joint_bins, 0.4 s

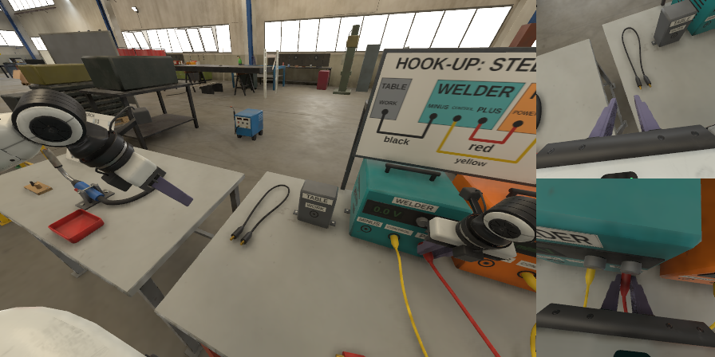R joints 95 42 -110 86 77 -57 48, 620 -244 66, 40 2 -92, 4 -100 0, 21. L joints 109 103 -85 134 92 -84 23, 368 392 230, 48 -7 -88, -15 -99 0, 40. Torso joints 361. Base. Head 26 35. Camera 148 38 528, 74 36 -57, 43 -90 0

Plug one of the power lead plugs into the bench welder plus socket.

126 124 129 121 131 129 124 0 128 127 128 127 128 128 128 80 128 128 128 128 128 128
